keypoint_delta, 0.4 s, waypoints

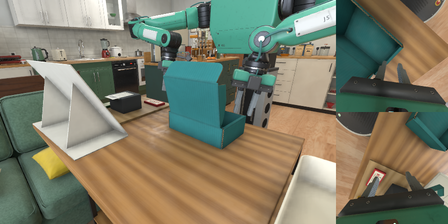R -17 178 833, -16 99 -6, -5 -7 -100, 78. L 235 196 534, -16 99 2, 95 15 -27, 32. Base. Camera 303, -1 35 94, 100 2 0

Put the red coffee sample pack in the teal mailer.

R446502558564500501476506526 L510511472523500575452486520
